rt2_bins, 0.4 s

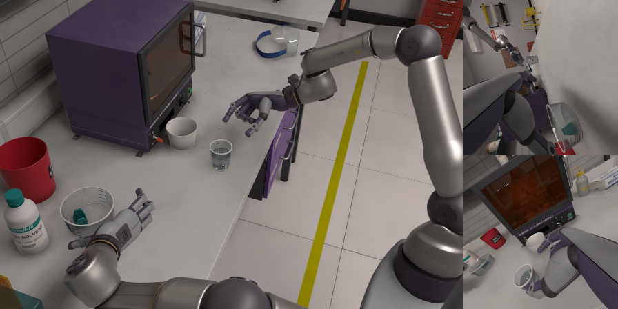R 589 -280 104, 28 83 -48, 92 -37 -10, 40, tips 17 8 137, 26 94 139, 5 37 98, -11 30 88. L 708 154 83, 81 -34 -47, 39 92 0, 106, tips 17 37 119, 31 -141 118, 6 -140 120, -20 -140 116. Camera 194 638 885, 31 -68 -67, -90 -43 3

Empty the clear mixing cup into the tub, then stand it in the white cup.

0 134 149 111 128 128 128 157 128 128 128 128 128 128 128 128 128 128 128 128 157 115 106 128 128 128 0 128 126 129 127 132 130 128 130 129 128 130 130
